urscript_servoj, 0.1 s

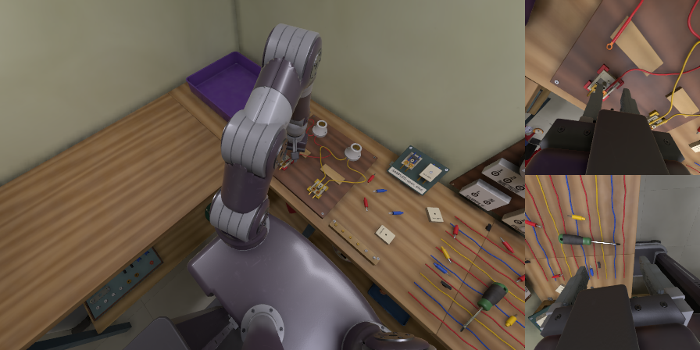R joints 40 8 33 93 0 45 42, 347 -428 172, 1 0 -100, -99 -13 -1, 94. L joints 20 29 25 106 3 20 10, 388 302 43, 0 -2 -100, 54 -84 2, 34. Torso joints 698. Base. Camera -12 46 742, 34 34 -88, 71 -70 0
servoj([0.6997, 0.1385, 0.5841, 1.6238, 0.0070, 0.7839, 0.7372]) # right
rq_move(0) # right
servoj([0.3469, 0.5052, 0.4415, 1.8580, 0.0604, 0.3484, 0.1660]) # left
rq_move(163) # left
set_torso([0.698])
set_base([0.000, 0.000, 0.0000])

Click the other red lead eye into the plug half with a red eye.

servoj([0.3507, 0.5071, 0.4463, 1.8478, 0.0338, 0.3440, -0.0783]) # left
set_base([0.000, 0.000, 0.0002])
